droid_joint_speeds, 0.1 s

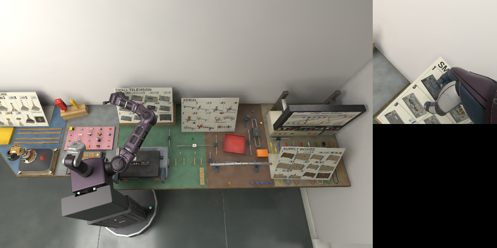R joints 106 50 -105 99 67 -68 65, 578 -212 1035, 0 0 -100, 99 -17 0, 20, tips 13 17 104, 13 62 105, 5 36 63, -8 34 56, -18 33 50. Torso joints 663. Base. Camera -389 -403 2472, 41 -13 -90, -28 -96 1

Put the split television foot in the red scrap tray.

[0.00, -0.02, 0.00, 0.00, 0.00, -0.01, 0.01, 0.76, 0.000, 0.000, 0.000, 0.000, 0.000, 0.000, 0.000, 0.000, 0.000, 0.000, 0.000, 0.000, 0.000, 0.000, 0.000, 0.000, -0.076, -0.254, -0.09]
